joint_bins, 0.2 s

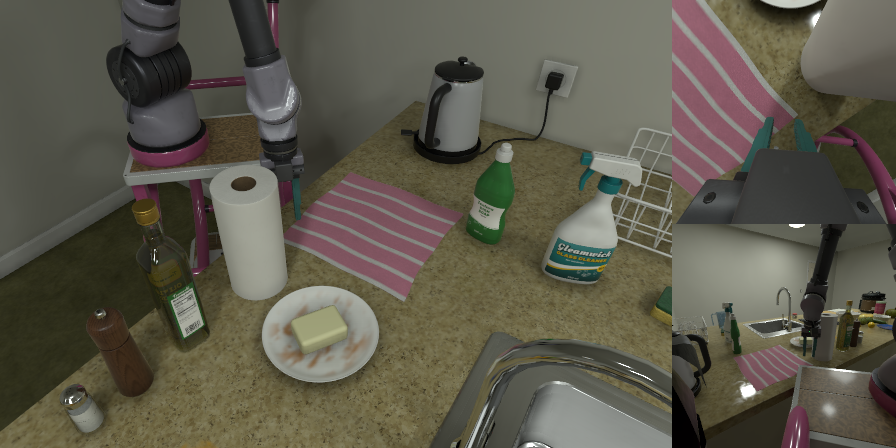R joints -47 23 0 143 -37 11 75, 485 155 63, 14 1 -99, 5 -100 0, 30. Camera 1235 130 683, -74 13 -66, 17 99 0

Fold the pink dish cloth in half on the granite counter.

128 128 128 128 128 128 128 95
